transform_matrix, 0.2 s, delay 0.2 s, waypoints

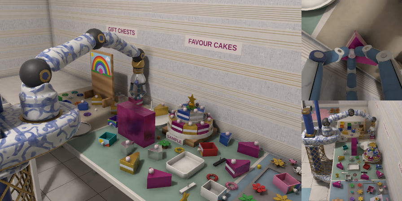R 680 103 843, 0 0 -100, -20 98 0, 12, tips 0 -14 145, 12 7 145, -12 7 145. Base. Camera -324 -982 1391, 67 65 -36, 70 -71 2
matrix: -0.980 -0.198 0.001 0.680 -0.198 0.980 -0.003 0.103 -0.001 -0.003 -1.000 0.843; gripper: 0.012; thumb: 0.000 -0.014 0.145; index: 0.012 0.007 0.145; middle: -0.012 0.007 0.145
base: 0.000 0.000 0.000

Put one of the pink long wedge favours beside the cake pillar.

matrix: -0.980 -0.198 0.002 0.678 -0.198 0.980 -0.003 0.098 -0.001 -0.003 -1.000 0.875; gripper: 0.000; thumb: 0.000 -0.007 0.142; index: 0.003 0.002 0.140; middle: -0.004 0.002 0.141
